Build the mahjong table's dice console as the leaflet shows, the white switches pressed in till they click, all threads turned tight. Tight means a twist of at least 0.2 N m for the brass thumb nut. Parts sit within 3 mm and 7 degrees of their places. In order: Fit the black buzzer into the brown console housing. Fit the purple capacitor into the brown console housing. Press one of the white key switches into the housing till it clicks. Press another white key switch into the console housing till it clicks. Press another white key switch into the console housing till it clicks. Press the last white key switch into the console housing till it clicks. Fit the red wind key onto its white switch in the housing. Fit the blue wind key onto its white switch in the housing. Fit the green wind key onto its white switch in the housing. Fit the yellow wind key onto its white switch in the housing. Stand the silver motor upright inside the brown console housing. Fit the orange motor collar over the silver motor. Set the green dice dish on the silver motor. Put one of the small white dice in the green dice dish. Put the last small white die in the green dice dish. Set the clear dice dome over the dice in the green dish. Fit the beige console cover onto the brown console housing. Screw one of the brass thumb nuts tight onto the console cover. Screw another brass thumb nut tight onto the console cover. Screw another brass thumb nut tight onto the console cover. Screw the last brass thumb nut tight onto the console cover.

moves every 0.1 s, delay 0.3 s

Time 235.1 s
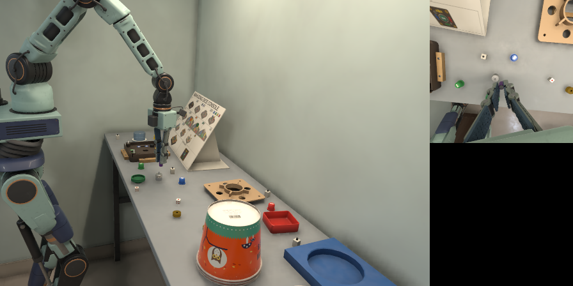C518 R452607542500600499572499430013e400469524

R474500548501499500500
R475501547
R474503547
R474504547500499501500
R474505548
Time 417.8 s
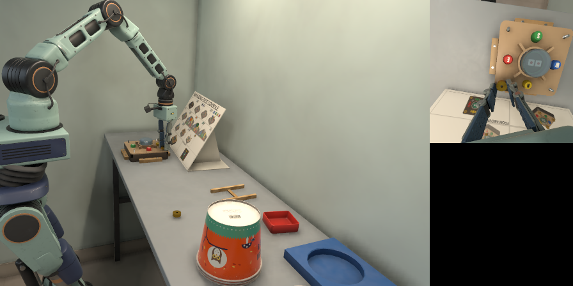C518 R451616601500600500430500571037e401487559

R500500500500475500500e495501503
R499500500499453500500
R500500500499443500500
R500500500500440500500
R500500500500439501500
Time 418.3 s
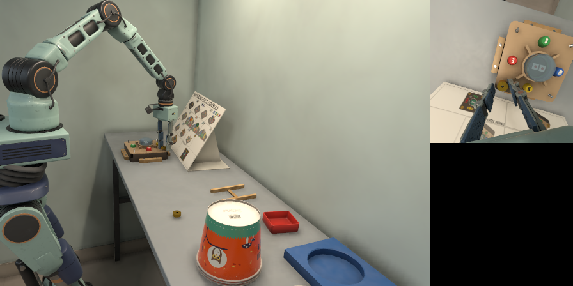C518 R450616601501600499405501532036e400487560

R499500500499440501500
R500500500499440500500
R500500500500441500500
R500500500500441501500
R500500500500440501500e520500485
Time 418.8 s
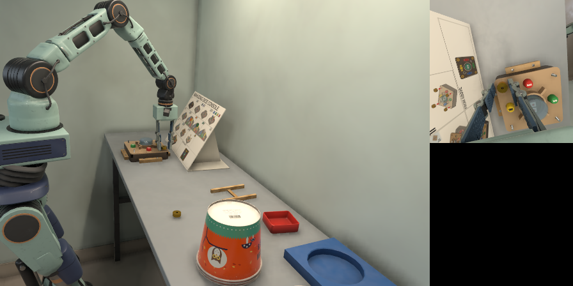C518 R450616601501600499430500428036e408486554

R499500500500441500500
R499500500500441500500
R499500500499441500500
R501500500499441500500
R500500500500440501500
